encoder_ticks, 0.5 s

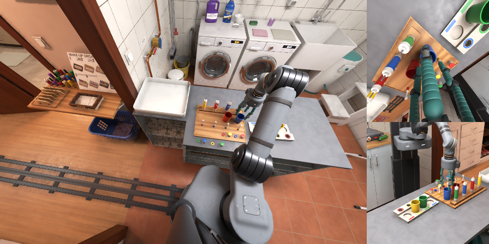R joints -25 16 52 82 -14 53 -24, 635 139 113, 0 0 -100, 34 -94 0, 64. Torso joints 822. Base. Camera -6 207 839, 41 29 -87, 57 -82 0
1760,2229,2643,2984,1891,2651,1770,64,822,0,0,2048

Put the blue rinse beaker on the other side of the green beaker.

1757,2235,2697,2989,1910,2583,1786,64,822,0,0,2048
